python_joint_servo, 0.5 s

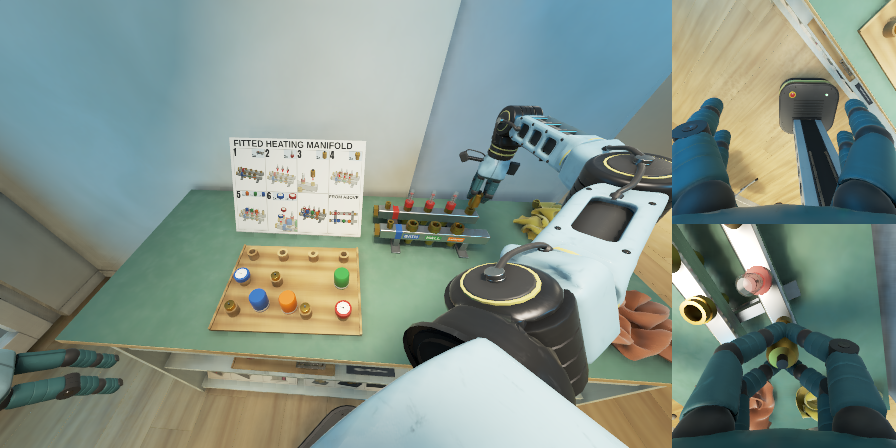R joints 54 104 -63 58 -79 88 -155, 243 -741 139, 0 0 -100, 35 -94 0, 0, tips 20 -4 129, 19 7 129, -19 4 129, -19 -7 129. L joints 81 54 -61 126 -82 111 -19, 368 183 208, 0 0 -100, 0 -100 0, 112, tips 19 66 131, 19 -66 131, -19 -66 131, -19 66 131. Torso joints 605. Base. Head -41 44. Camera 114 -56 550, 54 -48 -69, -66 -75 0
right.servo_j([0.936, 1.811, -1.093, 1.006, -1.375, 1.530, -2.703])
right.gripper.move(0.000)
right.move_thumb(0.020, -0.004, 0.129)
right.move_index(0.019, 0.007, 0.129)
right.move_middle(-0.019, 0.004, 0.129)
right.move_ring(-0.019, -0.007, 0.129)
left.servo_j([1.406, 0.947, -1.063, 2.192, -1.426, 1.930, -0.323])
left.gripper.move(0.112)
left.move_thumb(0.019, 0.066, 0.131)
left.move_index(0.019, -0.066, 0.131)
left.move_middle(-0.019, -0.066, 0.131)
left.move_ring(-0.019, 0.066, 0.131)
torso.move(0.605)
base.move(0.000, 0.000, 0.000)
head.move(-0.720, 0.762)

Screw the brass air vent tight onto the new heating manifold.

right.servo_j([0.931, 1.809, -1.133, 1.010, -1.351, 1.492, -2.704])
right.move_thumb(0.018, 0.017, 0.116)
right.move_index(0.019, -0.026, 0.105)
right.move_middle(-0.019, -0.027, 0.105)
right.move_ring(-0.019, 0.025, 0.106)
